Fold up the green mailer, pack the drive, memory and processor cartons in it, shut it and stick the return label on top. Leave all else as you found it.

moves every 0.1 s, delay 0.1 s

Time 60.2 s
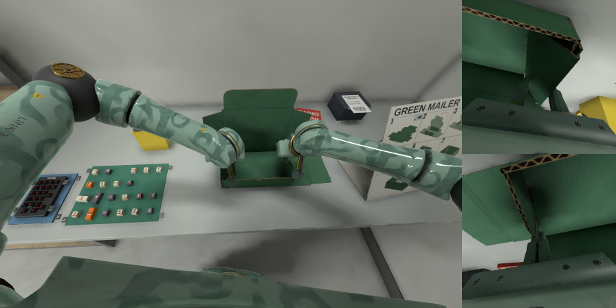C554 R551632345498590543400500496002e608568279 L496629339498587550400500496029e433547315 E506554

L498510500500500500492
L497510499
L496511500499500499490
L496512500
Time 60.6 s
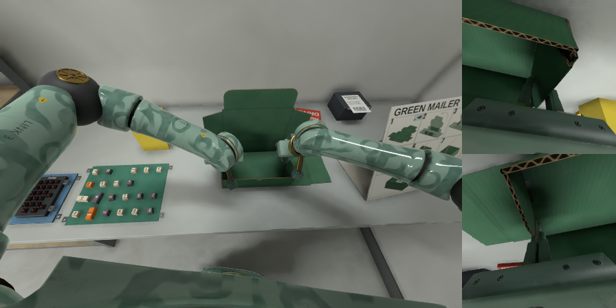C554 R551632346498590543400500496002e608569279 L495632340498586551400500496021e433549315 E506554

L497512501499500500491
L498510501499500500491
hold
hold
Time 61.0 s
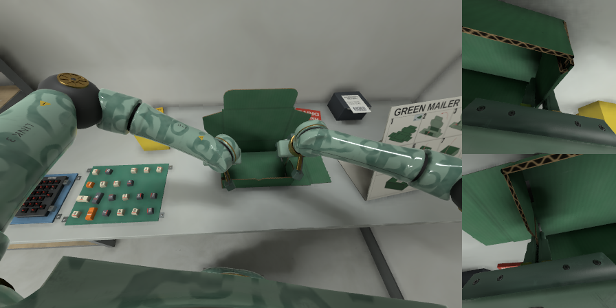C554 R551632346498590543400500496002e608569279 L494634340498586550400500496013e432550314 E506554

L500504500500500500494
hold
L501504500
L501507500
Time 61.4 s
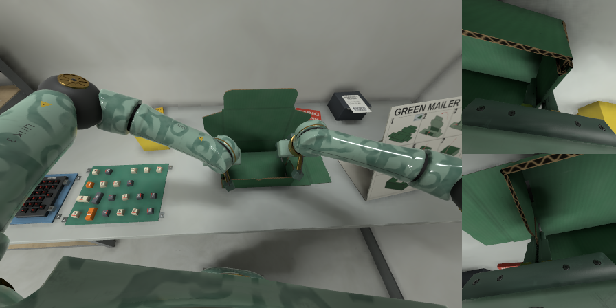C554 R551632345498590543400500496002e608568279 L494634340498586551400500496010e432551314 E506554

L501510500e503504500
L501514500e504506499
L502515500499500499503e503508499
L502515500499500499497
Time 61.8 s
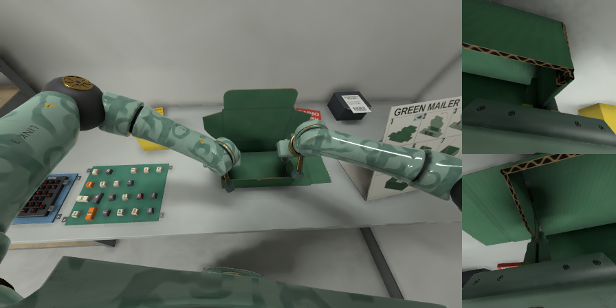C554 R551632346498590543400500496002e608569279 L494637340497586551400499496010e433552314 E506554

L501515500499500499497
L500514501500500500500
L501515501
L501515501
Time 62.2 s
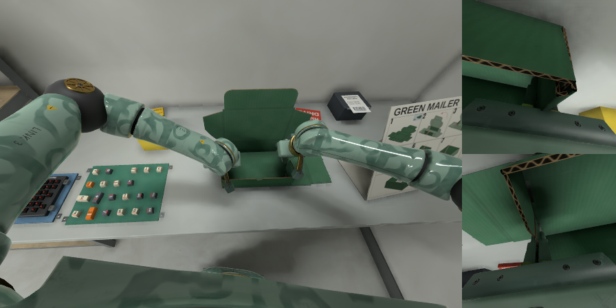C554 R551632346498590543400500496002e608569279 L494638340498587549400500496009e433553314 E506554

L501515501501500500497
L501514501502500500505
L501514502
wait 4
L500514502
L499515502
L498515502
L497516502
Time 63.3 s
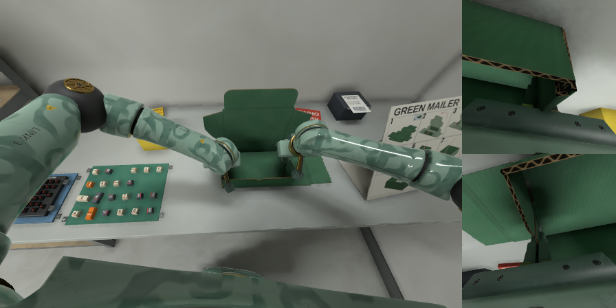C554 R551632346498590543400500496002e608569279 L494639340498588548400500496009e433553314 E506554

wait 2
L499507501
L500499500503500500510
L500497500503500500507
hold
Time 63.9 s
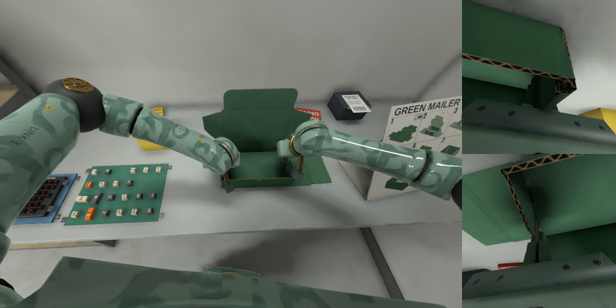C554 R551632345498590543400500496002e608568278 L494638339498588547400500496009e432552314 E506554

hold
hold
hold
hold
